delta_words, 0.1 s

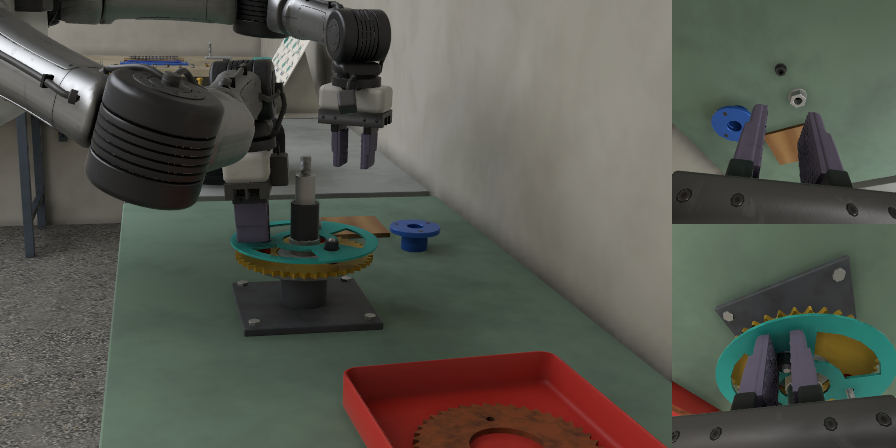R -95 311 1088, 7 100 0, 0 0 100, 14. L 33 256 1288, 0 100 0, -95 0 32, 30. Base. Camera 418, 1 27 96, 100 -3 0

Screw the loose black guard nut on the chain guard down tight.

R right 1 away 5 cw 21 close 7 L right 0 B500500500
